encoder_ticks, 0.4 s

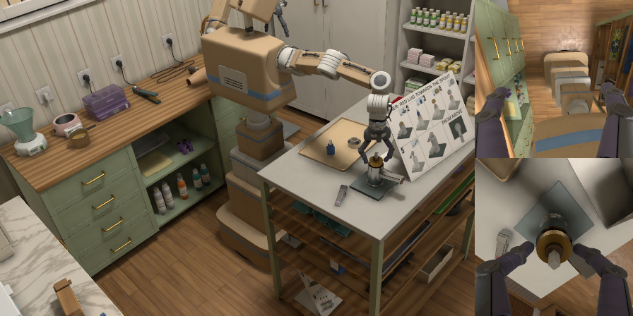R joints 47 125 -95 50 -70 45 69, -115 -759 974, 0 -1 -100, 69 -72 0, 54, tips 0 -36 146, 0 35 146. L joints 145 12 -103 98 -83 51 -97, 321 128 1147, 0 0 -100, 0 -100 0, 126, tips 0 75 146, 0 -74 147. Torso joints 477. Base. Camera -1322 -1505 2035, 49 65 -58, 72 -68 -14
2588,3465,962,2616,1255,2561,2833,54,0,-36,146,0,35,146,3694,2186,880,3158,1099,2632,939,126,0,75,146,0,-74,147,477,0,0,2048

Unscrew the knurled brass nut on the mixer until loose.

2582,3455,957,2597,1249,2576,2847,47,0,-31,146,0,30,147,3694,2186,880,3158,1099,2632,939,126,0,75,146,0,-74,147,477,0,0,2048
